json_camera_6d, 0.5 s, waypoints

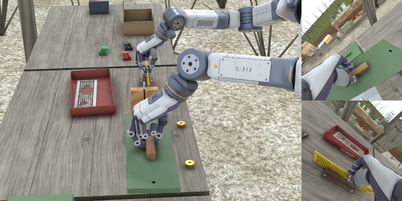R -14 -118 1925, 1 89 45, -100 4 -4, 0, tips 16 39 124, 21 53 124, 5 53 123, -10 40 66, -21 39 60. L -1 93 1186, 2 89 45, 100 -4 3, 14, tips 16 -34 125, 22 -64 124, 4 -64 124, -10 -40 66, -21 -39 59. Base. Camera 850, -1 -89 -45
{"right": {"position": [-0.014, -0.118, 1.925], "rotation": [0.053, 0.448, -0.892, -0.998, 0.036, -0.041], "gripper": 0.000, "thumb": [0.016, 0.039, 0.124], "index": [0.021, 0.053, 0.124], "middle": [0.005, 0.053, 0.123], "ring": [-0.010, 0.040, 0.066], "little": [-0.021, 0.039, 0.060]}, "left": {"position": [-0.001, 0.093, 1.186], "rotation": [-0.048, -0.454, 0.890, 0.999, -0.037, 0.035], "gripper": 0.014, "thumb": [0.016, -0.034, 0.125], "index": [0.022, -0.064, 0.124], "middle": [0.004, -0.064, 0.124], "ring": [-0.010, -0.040, 0.066], "little": [-0.021, -0.039, 0.059]}, "base": [0.000, 0.000, 0.000]}

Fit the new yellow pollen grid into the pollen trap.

{"right": {"position": [-0.014, -0.131, 1.918], "rotation": [0.053, 0.448, -0.892, -0.999, 0.035, -0.041], "gripper": 0.000, "thumb": [0.015, 0.051, 0.121], "index": [0.020, 0.046, 0.122], "middle": [0.005, 0.046, 0.120], "ring": [-0.010, 0.040, 0.066], "little": [-0.022, 0.039, 0.060]}, "left": {"position": [-0.001, 0.092, 1.186], "rotation": [-0.048, -0.454, 0.890, 0.999, -0.036, 0.035], "gripper": 0.000, "thumb": [0.017, -0.059, 0.116], "index": [0.021, -0.052, 0.120], "middle": [0.005, -0.053, 0.119], "ring": [-0.010, -0.040, 0.065], "little": [-0.021, -0.039, 0.059]}, "base": [0.000, 0.000, 0.000]}
